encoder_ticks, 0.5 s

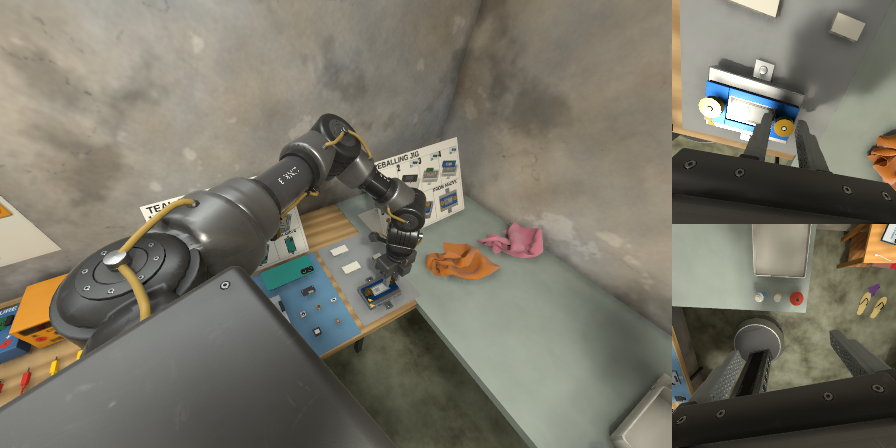R joints -24 144 26 110 -60 41 146, 460 -386 447, 0 0 -100, 0 -100 0, 110. L joints 88 26 -128 85 -51 1 -132, 543 263 43, 0 -1 -100, 98 -20 0, 30. Torso joints 820. Base. Head 46 44. Camera 107 59 717, 50 52 -70, 72 -70 0
1777,3691,2345,3300,1362,2514,3708,110,3052,2344,595,3018,1466,2063,552,30,820,0,0,2048,2570,2549

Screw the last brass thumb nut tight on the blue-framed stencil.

1777,3691,2346,3300,1362,2514,3708,110,2974,2380,764,2995,1341,1996,1280,30,820,0,0,2048,2570,2549
